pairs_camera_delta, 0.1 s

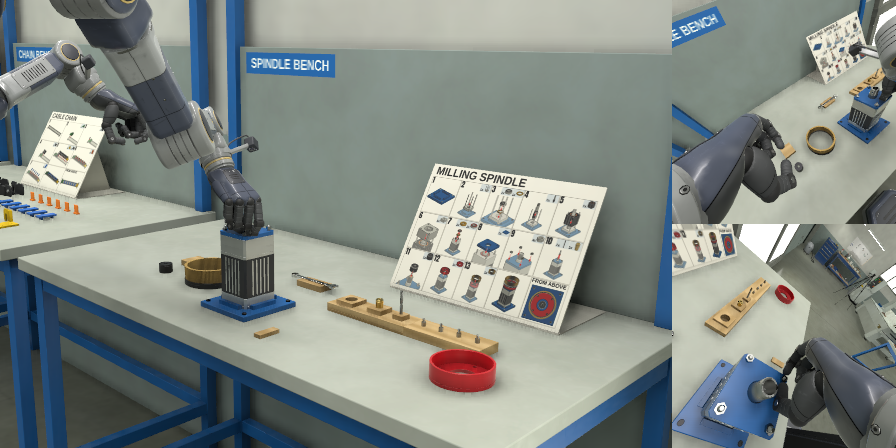R -181 26 1563, -1 98 22, 68 17 -71, 5, tips 17 32 106, 18 60 107, 7 44 63, -10 41 57, -22 42 51. L -462 -174 1781, 17 98 -7, -86 11 -50, 8, tips 18 -30 106, 18 -64 108, 6 -43 74, -10 -40 66, -21 -39 59. Base. Camera 1382, 1 -98 -22

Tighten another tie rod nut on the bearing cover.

R: position x=+1 y=+1 z=-1 rotation rx=+0.1 ry=-19.5 rz=-4.4 grip=+1 thumb thumb_x=+0 thumb_y=+0 thumb_z=+0 index index_x=-1 index_y=+2 index_z=+0 middle middle_x=+0 middle_y=-1 middle_z=+5 ring ring_x=+0 ring_y=-1 ring_z=+3 little little_x=+0 little_y=-2 little_z=+3 | L: position x=+0 y=+0 z=+0 grip=+1 thumb thumb_x=+0 thumb_y=+0 thumb_z=+0 index index_x=-1 index_y=+0 index_z=+0 middle middle_x=+0 middle_y=+0 middle_z=+0 ring ring_x=+0 ring_y=+0 ring_z=-1 little little_x=+0 little_y=+0 little_z=+0 | base forward=+0 left=+0 turn_left=+0.0
